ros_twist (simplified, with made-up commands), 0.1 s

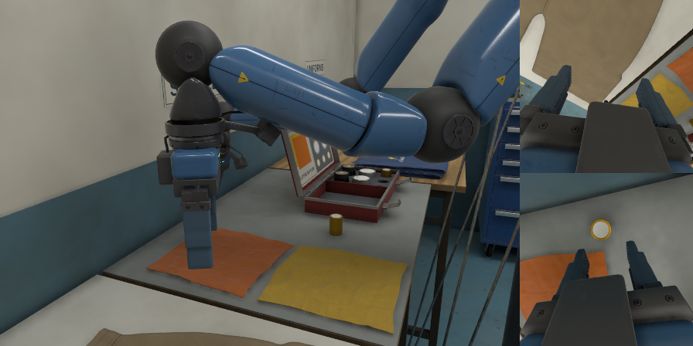R 642 -317 94, 25 -14 -96, -50 -87 0, 55. L 600 261 233, 0 0 -100, 0 -100 0, 94. Base. Camera 550 738 457, -5 -96 -28, -100 6 -3

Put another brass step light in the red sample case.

right_twist: {linear: {x: 0.066, y: -0.022, z: -0.028}, angular: {x: 0.00, y: 0.00, z: 0.00}}
right_gripper: {position: 0.055}
left_twist: {linear: {x: 0.000, y: 0.000, z: 0.000}, angular: {x: 0.00, y: 0.00, z: 0.00}}
left_gripper: {position: 0.094}
cmd_vel: {linear: {x: 0.000, y: 0.000}, angular: {z: 0.00}}
